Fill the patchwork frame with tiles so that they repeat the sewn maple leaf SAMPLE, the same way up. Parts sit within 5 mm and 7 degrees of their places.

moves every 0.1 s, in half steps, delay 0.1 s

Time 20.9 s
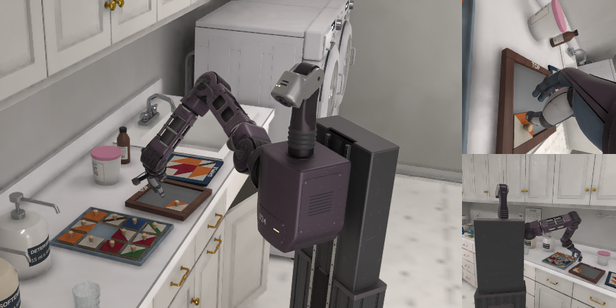C523 R447730702532593519452499588025t513520604i520558606m506558605r492535555l483533550e489639689

R438498475500458500500
R437500472501458498500
R439500474501458498500
R441500471501456498500
R443498469500456500500
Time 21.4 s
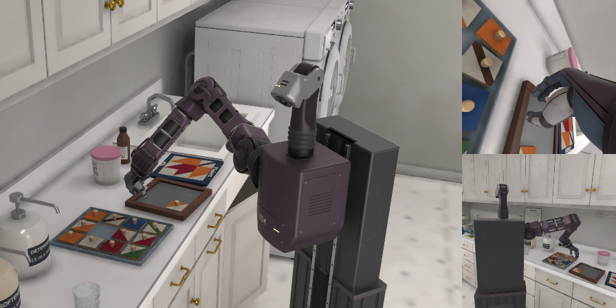C523 R432730697525592529425499566025t513520604i520558606m506558605r492534556l483533550e486643689

R444498467500456500500
R442500466502456501500
R444500465502456501500
R446500462500458500500
R446498462500458500500
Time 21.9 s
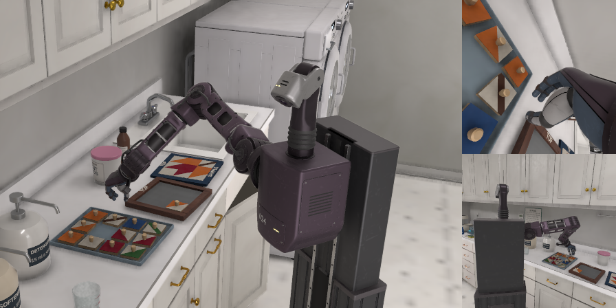C523 R418730689513592537406499534025t513520604i520558606m506558605r492534556l483533550e484648689

R449500458500458500500
R450500457502456501500
R454500455502456501500
R454498455502456501500
R457498452502458501500
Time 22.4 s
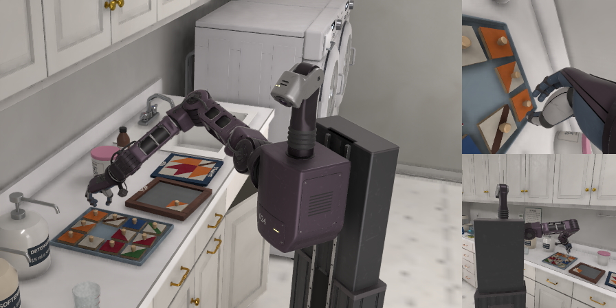C523 R405730679499592540400500499025t513520604i520558606m506558605r492534556l483533550e481653688

R458498450503458500500
R460500447503456500500
R462500446500458500500
R464500443500456500500
R467502442502458501500
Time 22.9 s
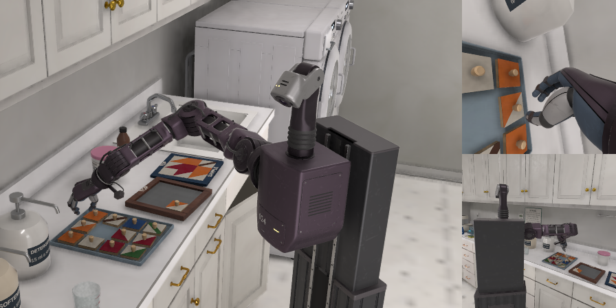C523 R395730667486591538407500464025t513520604i520558606m506558605r492534556l483533550e478660687

R470508442502456501500
R476516450502460501500
R483526461502468501500
R491524472502480501500
R499516486500490500500
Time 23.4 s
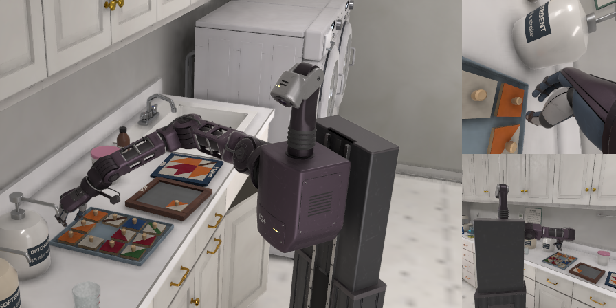C523 R388734656474591533422501437025t513520604i520558606m506558605r492534556l483533550e474670684

hold
hold
hold
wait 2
R504514498
R504528498
